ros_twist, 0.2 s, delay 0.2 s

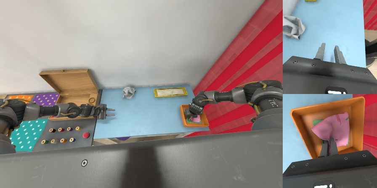R 372 -460 59, 7 -29 -95, -10 -95 29, 6. L 431 198 106, 14 -71 -69, -98 1 -21, 30. Base. Head -5 57. Camera 120 -6 839, 54 -5 -84, -9 -100 0

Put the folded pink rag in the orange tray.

right_twist: {linear: {x: 0.003, y: 0.009, z: -0.028}, angular: {x: 0.12, y: -0.01, z: 0.01}}
right_gripper: {position: 0.004}
left_twist: {linear: {x: 0.000, y: 0.000, z: 0.000}, angular: {x: 0.00, y: 0.00, z: 0.00}}
left_gripper: {position: 0.030}
cmd_vel: {linear: {x: 0.000, y: 0.000}, angular: {z: 0.00}}
head: {pan: 0.00, tilt: 0.00}
